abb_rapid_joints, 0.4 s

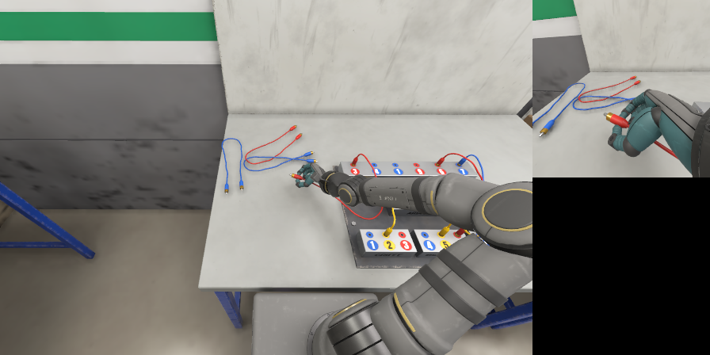R joints 67 42 61 127 126 13 -120, 505 64 63, 15 72 -67, 98 -21 0, 3, tips 14 26 90, 16 46 91, 6 37 57. Torso joints 524. Base. Head 0 50. Camera 16 158 652, 64 0 -77, 0 -100 0
MoveAbsJ [66.8,42.0,60.8,127.4,125.9,12.6,-120.2], vmax, fine, tool0;
g_MoveTo 3.0;
Set_thumb [14.4,26.3,90.4];
Set_index [15.7,46.4,90.7];
Set_middle [5.6,37.4,56.6];
Set_torso [523.9];
Set_base [0.0,0.0,0.0];
Set_head [0.0,50.0];

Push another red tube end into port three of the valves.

MoveAbsJ [67.8,42.1,61.9,127.4,125.1,12.0,-119.5], vmax, fine, tool0;
g_MoveTo 0.0;
Set_thumb [14.8,33.4,87.7];
Set_index [16.5,42.5,89.1];
Set_middle [5.6,37.5,54.2];
